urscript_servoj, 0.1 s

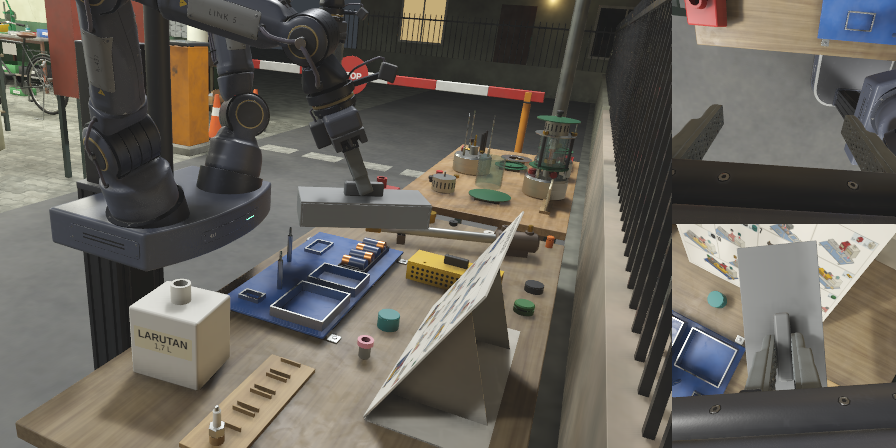R joints 14 22 21 85 -20 55 -22, 560 -218 364, 34 21 -91, 53 -84 1, 13. L joints 46 -23 -3 94 -14 93 -52, 161 465 471, 0 0 -100, 0 -100 0, 110. Torso joints 580. Base. Camera 849 -965 592, -38 86 -35, 90 43 7
servoj([0.2372, 0.3909, 0.3711, 1.4870, -0.3452, 0.9644, -0.3924]) # right
rq_move(225) # right
servoj([0.8064, -0.3989, -0.0574, 1.6370, -0.2492, 1.6305, -0.9111]) # left
rq_move(0) # left
set_torso([0.580])
set_base([0.000, 0.000, 0.0000])

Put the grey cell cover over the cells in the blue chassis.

servoj([0.1867, 0.3236, 0.4215, 1.6350, -0.3277, 0.9315, -0.4059]) # right
rq_move(237) # right
servoj([0.8062, -0.3991, -0.0582, 1.6371, -0.2485, 1.6302, -0.9119]) # left
set_base([0.000, 0.000, -0.0001])
